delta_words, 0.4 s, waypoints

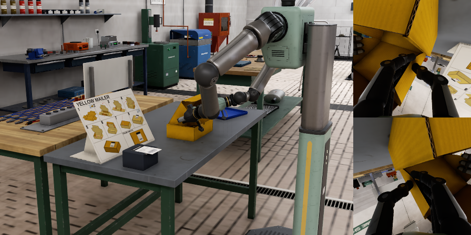R 136 546 2371, -96 27 -8, 2 -22 -98, 0, tips 0 -6 143, 23 6 146, 0 8 147, -23 10 148. L 30 544 2168, -48 36 80, -78 25 -57, 0, tips 0 7 142, 23 -1 145, 0 -7 146, -23 -6 146. Base. Camera 661, 0 24 97, 100 0 0

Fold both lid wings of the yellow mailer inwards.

R right 2 down 6 near 2 tipaway 1 ccw 1 tipleft 2t500526484i500483491m500481490r500477488 L right 6 down 12 near 4 tipaway 4 cw 1 tipleft 9t500475485i500512493m500517491r500518490 B499500500
